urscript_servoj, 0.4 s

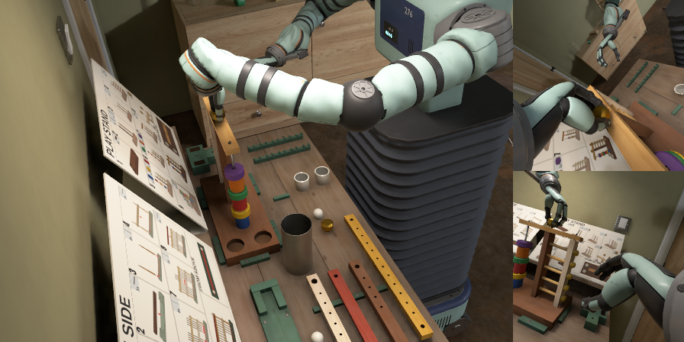R joints 9 60 -31 138 8 -47 102, 418 -165 210, 46 54 -71, 86 -8 50, 46, tips 12 10 105, 18 69 105, 4 68 105. L joints 82 33 -50 62 136 -99 -25, 550 42 300, 0 0 -100, 14 99 0, 11, tips 13 -26 104, 18 -50 105, 3 -50 104. Torso joints 307. Base. Camera 691 941 882, -18 -75 -64, -95 30 -9
servoj([0.1520, 1.0423, -0.5363, 2.4010, 0.1355, -0.8142, 1.7865]) # right
rq_move(109) # right
set_thumb([0.012, 0.010, 0.105]) # right
set_index([0.018, 0.069, 0.105]) # right
set_middle([0.004, 0.068, 0.105]) # right
servoj([1.4244, 0.5750, -0.8786, 1.0767, 2.3697, -1.7350, -0.4323]) # left
rq_move(219) # left
set_thumb([0.013, -0.026, 0.104]) # left
set_index([0.018, -0.050, 0.105]) # left
set_middle([0.003, -0.050, 0.104]) # left
set_torso([0.307])
set_base([0.000, 0.000, 0.0000])

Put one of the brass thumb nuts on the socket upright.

servoj([0.1491, 1.0431, -0.5349, 2.4037, 0.1336, -0.8143, 1.7871]) # right
set_thumb([0.013, 0.009, 0.105]) # right
set_index([0.018, 0.068, 0.105]) # right
servoj([1.4155, 0.7437, -0.9795, 1.4332, 1.9841, -1.3603, 0.1829]) # left
rq_move(202) # left
set_thumb([0.013, -0.024, 0.104]) # left
set_index([0.018, -0.054, 0.105]) # left
set_middle([0.003, -0.054, 0.104]) # left
set_base([0.000, 0.000, -0.0002])
